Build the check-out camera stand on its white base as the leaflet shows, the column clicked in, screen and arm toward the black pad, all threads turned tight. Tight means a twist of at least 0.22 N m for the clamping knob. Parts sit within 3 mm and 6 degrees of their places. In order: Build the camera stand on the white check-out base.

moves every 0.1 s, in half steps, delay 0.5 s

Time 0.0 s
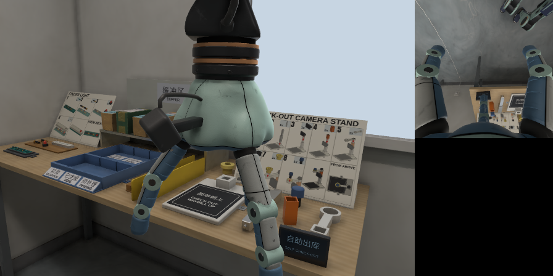C513 R504539318499600500453500588142t500418647i571541647m429541647e431430322

hold
B502501502
B509505508
B518510516
B526515524
B534520532
B540524538
B547528544
B551531548
B555533551
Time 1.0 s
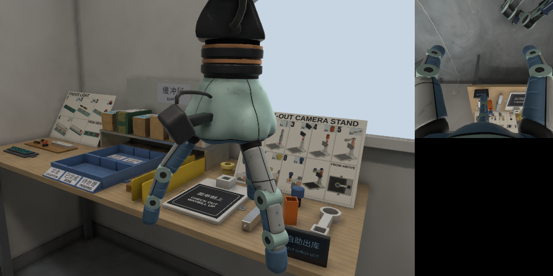C513 R508539329500600500449500586142t500418647i571541647m429541647e435430329

B556534553
B557535554
B557535555
B555534553
B553533551
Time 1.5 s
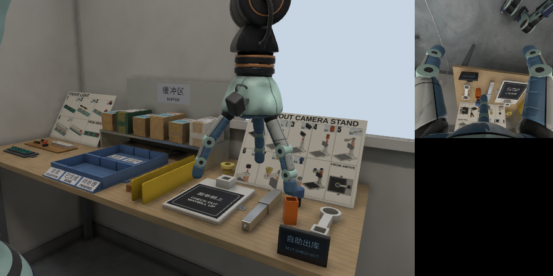C513 R519539374499600500435500576142t500418647i571541647m429541647e447430361

B550530546
B544526541
B538522536
B530517528
B522513521
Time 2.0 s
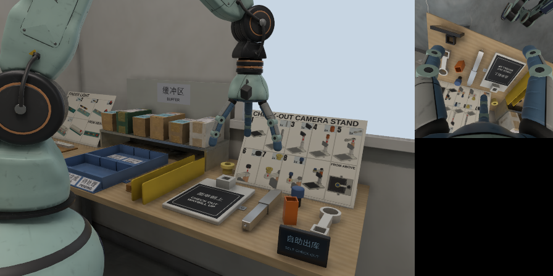C513 R523539428499600500421500562142t500418647i571541647m429541647e454430401

B515509514
B506504506
hold
hold
hold
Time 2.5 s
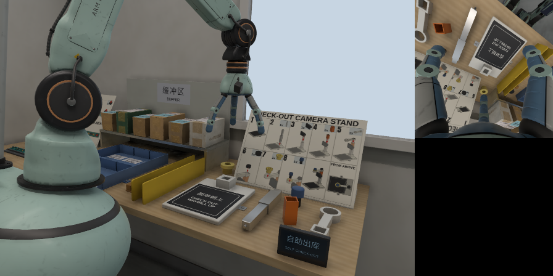C513 R519539462500600499414500551142t500418647i571541647m429541647e455430427

hold
hold
hold
hold
R506508501t500511500i491495500m509495500
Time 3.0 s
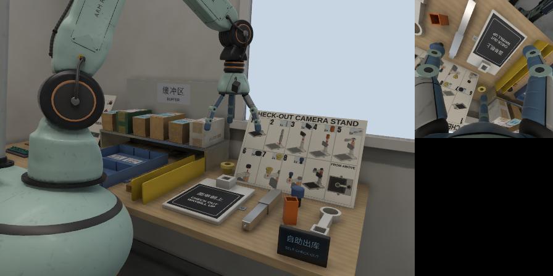C513 R518539464500600500414500550142t500418647i571541647m429541647e455430429

R510516500t500512500i490494500m510494500
R516522501t500511500i491495500m509495500
R518526501t500507499i491495499m509495499
R522534499t500506500i491495500m509495500
R528540497t500505500i491495500m509495500
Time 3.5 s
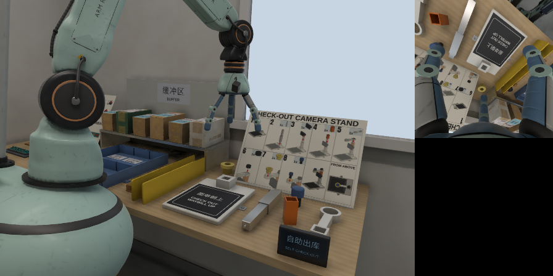C513 R519540464499600500414500550142t500421647i569540647m431540647e455430429

R533544498t500506500i490494500m510494500
R536548498t500507500i490494500m510494500
R536550495t500508500i490494500m510494500
R535550494t500508500i490494500m510494500
R535550494t500508500i496498500m504498500
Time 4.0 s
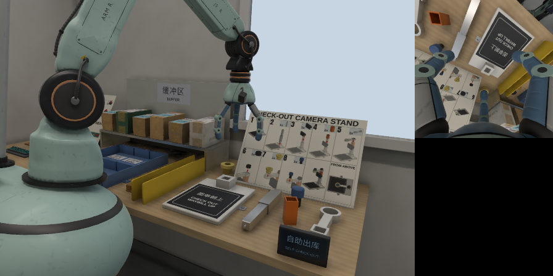C513 R524548464499600500414499550108t500436647i553531647m447531647e463434432

R535550494t500508500i496498500m504498500
R534552495t500508500i496498500m504498500
R531554494t500502500i495497499m505497499
R528552494t500513498i481489495m519489495
R525552494500502497500t500505500i499500500m501500500
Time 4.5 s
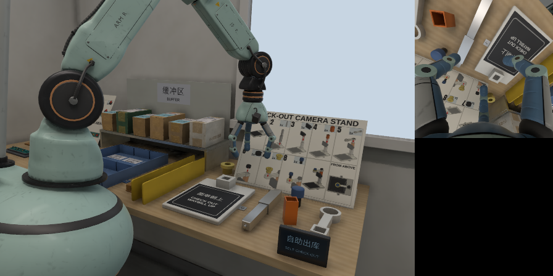C513 R534562463499600500414499550079t500447647i539522647m461522647e475442437

R519550496i501500501m499500501
R515546496500504500500i509505502m491505502
R510542497
R507538500i503502500m497502500
R503532500
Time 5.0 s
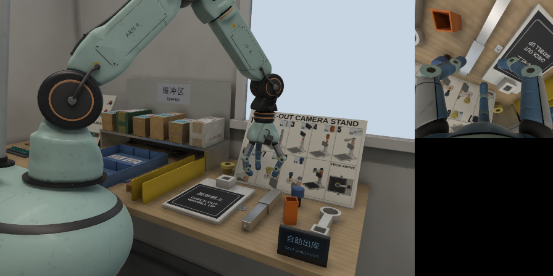C513 R542576461499600500414500551052t500461646i527516645m473516645e486451440

R500526500
R500522500
R500516500
R500508500
R500504500
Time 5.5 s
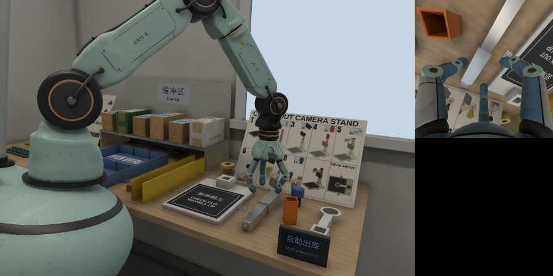C513 R545587461499600500415499552066t500459647i535520647m464520647e493459442

hold
hold
hold
R500514497500502500500
R499528496
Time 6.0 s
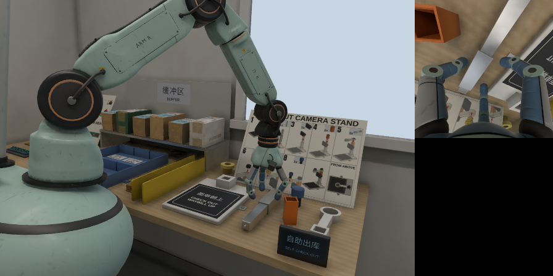C513 R545591461499600500415500552066t500459647i536521647m464521647e494461442

R500530497
R500526500500500497500
R498520501
R498514501500500500500t500506500i495497500m505497500
R500508500t500512500i490494500m510494500
R502504499t500512500i490494500m510494500
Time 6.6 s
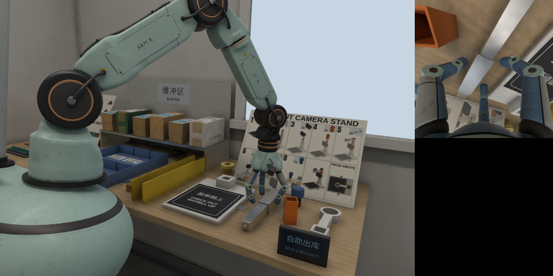C513 R545596460499600500415500553066t500459647i536521647m464521647e496464443

R499504498i490494500m510494500
Rt500507497i492495497m508495497
R500504500t500519491i479487488m521487488
R500504500t500530484i469481478m531480478
R500502500t500530484i474481481m526480481
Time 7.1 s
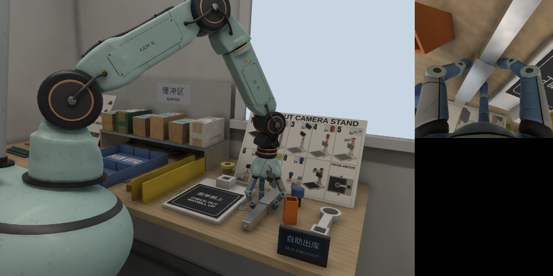C513 R545599460500600500415500553048t500468647i528516647m472516647e497466444

Rt500535482i482479486m518479486
Rt500534483i490478491m510478491
Rt500533484i492478492m508478492
R500498500i494477491m506477491
R500480500t500531485i497477492m504477492
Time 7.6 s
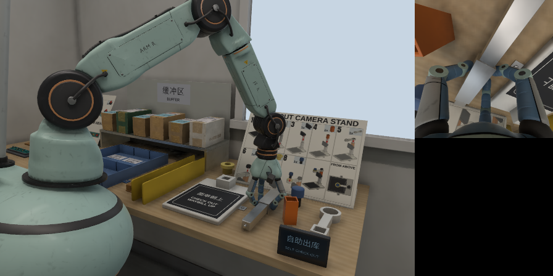C513 R545600460500600500415500553025t500470646i508514639m492514639e498466444

R500458500498498501500t500530486i500478494m500478494
R496432505491490504500t500529487i503479496m497479496
R494414512484480509500t500528488i505480497m494480497
R490418517474470512500t500528488i507480497m492481498
R489432518468464514500t500527488i508481498m491481498
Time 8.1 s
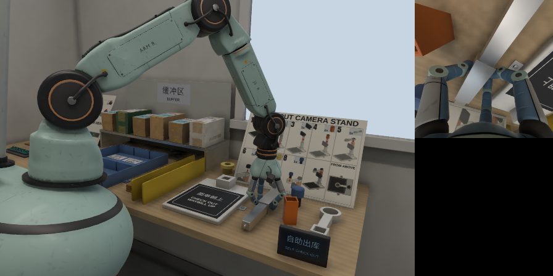C513 R545598460500600500415500553024t500469646i507513640m493513640e497465443

R489444518464462512500t500527489i509482499m491482499
R487448520462462509500t500526489i509483499m491483499
R484450522462460506500t500525491i492490493m508490493
R482452523461460504500
R482456523461460502500
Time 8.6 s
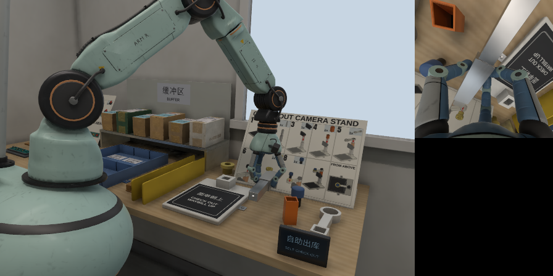C513 R543579463494598481406500534024t500468647i508511641m491512641e490458446

R481456524462460499500t500523491i495488494m505488494
R478456527462462496500t500522492i496488495m504488495
R476458528462462493500t500521492m504489496
R474462529464460489500i497489496m503489496
R472464529465460486500
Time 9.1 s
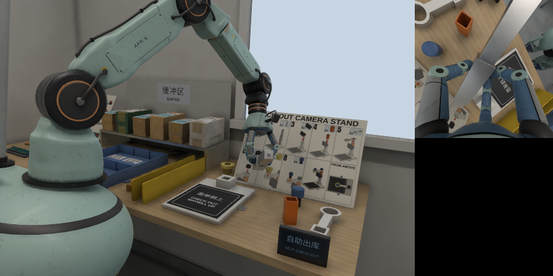C513 R539565467502585447400501496025t500469647i508513641m492513641e483460457

R468466531465460484500
R468470534466462481500
R465476536467462480500
R464482535470462477500
R462492536471460474500
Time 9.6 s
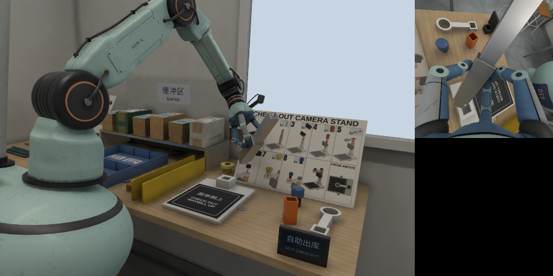C513 R533553474532562428408501460025t500469647i508513641m492513641e472460466

R463506538472462473500
R463522538477462472500
R466538535480464473500
R470552530485472476500
R477560522490480483500
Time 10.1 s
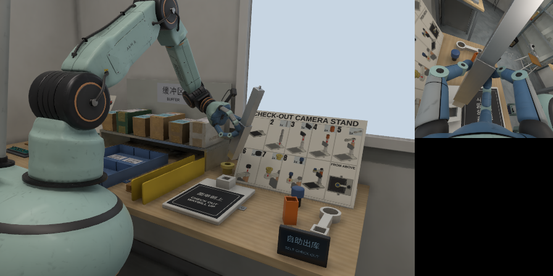C513 R525547484568530433430501429025t500469647i508513641m491513641e460462474

R487552512496490491500
R495540504i498488496m503488496
R500522500
R500510500
hold
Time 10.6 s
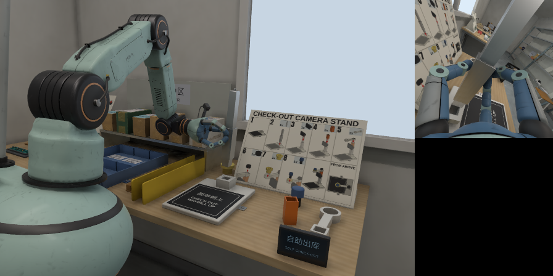C513 R517557494589501454454500411025t500469647i508513641m491513641e454477487

hold
hold
R500502497497498500500
R501506494494498499500
R499506496496498498500
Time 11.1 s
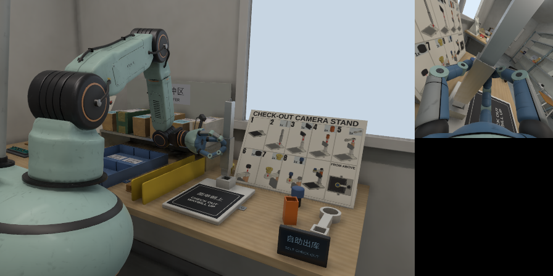C513 R516563495589500455455500411025t500469647i508513641m491513641e454483489

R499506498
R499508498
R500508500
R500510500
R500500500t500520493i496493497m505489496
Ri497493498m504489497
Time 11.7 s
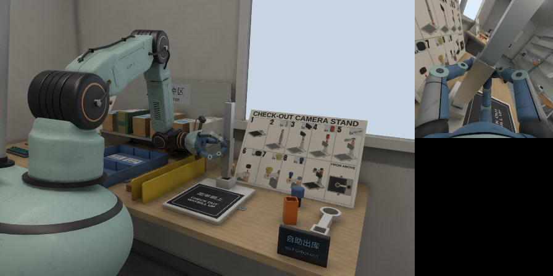C513 R516564494590498456456498410025t500469647i508513641m491513641e454484490

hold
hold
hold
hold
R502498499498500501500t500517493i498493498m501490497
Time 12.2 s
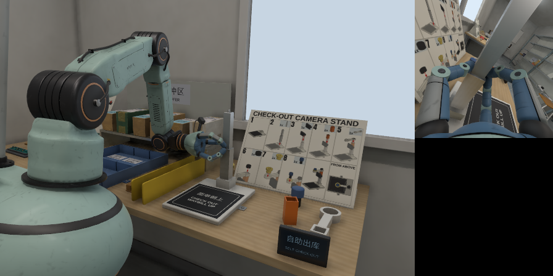C513 R516564494590498456456499410019t500473646i507510640m493513640e454485490

R502494499497502502500t500512496i504496502m496493501
R502494499t500509497i507498503m493495502
Rt500507498i509499503m490496503
Rt500506498i508500502m489497503
Rt500505499i506500502m490497503
Rt500504499i505501502m493498502
Ri502500501m497498501
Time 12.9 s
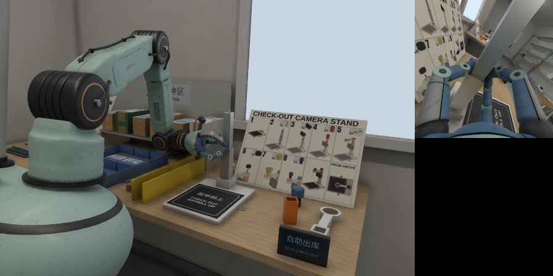C513 R517563494590498456456497410020t500473647i509510642m493513641e454484489

Rm499498500
R499496498i499499499m501497499
R499490498t500504499i498500499
R502488499i501499500m501498499
R500486500500498500500t500505499i500498500m503498499
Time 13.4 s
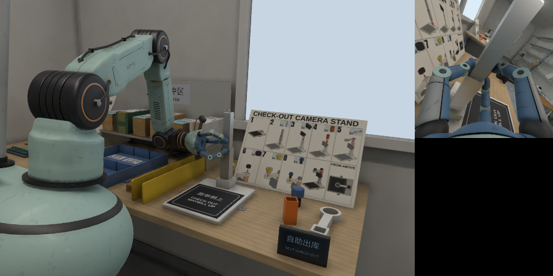C513 R517563494590498456456497410032t500472647i518512646m483514645e454484489

R500486500t500506498m504498498
R500488500t500507497m500495499
R499488498t500506498i501499500m497497501
R499488498t500505498i503499500m496499501
R499486498i502499500m499500500
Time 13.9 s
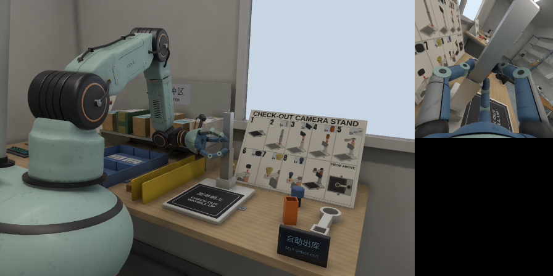C513 R517561494590499456456497410032t500472647i518512645m482514645e454481489

R499486498m501500499
R499488498t500508498i498497499m503497499
R499488498t500511497i494495498m506496498
R499488498t500511496i494495497m506495497
Rt500509497i499497499m503497499
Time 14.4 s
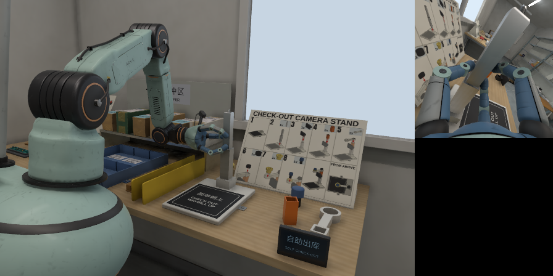C513 R517558494590499457457497410031t500473647i518512645m481512645e454479488

R499500498t500507497i504498500m498499500
R499504498t500506498i507499502m496500501
R499508498t500505499i507499502m495500502
R500510500t500505498i504499501
R500512500t500506498i500498500m499499500
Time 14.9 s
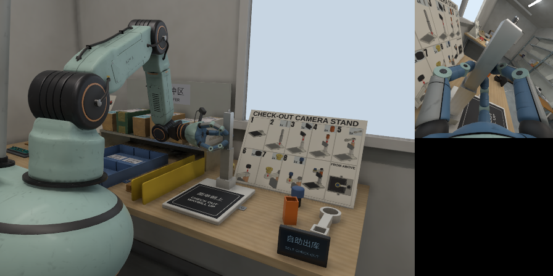C513 R517555494590499457457497410026t500473647i514511644m485511644e453477487

R500514497i499498499
R500514497i497497499m502498499
R499512498t500507498i496497498m502498499
R499512498t500508497i495497498m503498499
R500514500i496497498m501498499
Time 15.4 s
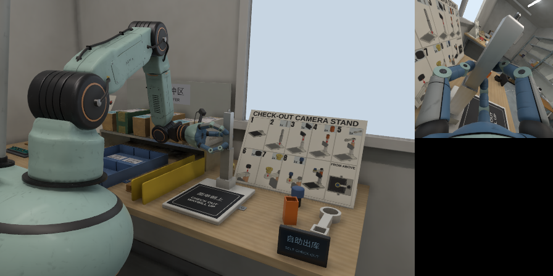C513 R517557494590498456456497410033t500473647i520512646m481512646e454478487

R500498500500500500500t500507497i499498499m498499500
Rt500506498i501498500m496499501
Rm497498501
Ri503498501m499498500
hold
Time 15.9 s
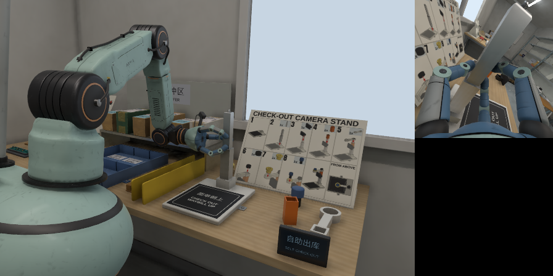C513 R517560494590498456456497410028t500473647i517511645m485511644e454481488

hold
R499488498500498500500t500507498i500497500m500497500
R497478500t500508497i499497499m501497499
R497474500
R499476498i500497500
R499484498i502498500
R499492498
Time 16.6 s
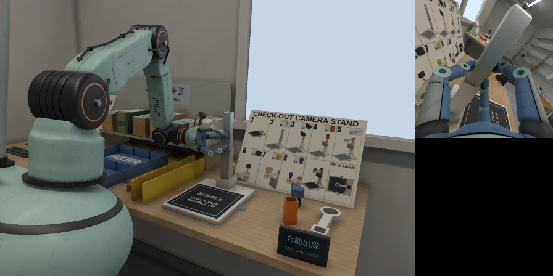C513 R517558494590498457457497410030t500473647i518512645m482511645e454479488

R500496500
Ri500497500m502498499
R499498498t500509497i499496499m504497498
Rt500510497i498495499m505496498
R499498498i499495499m504496498
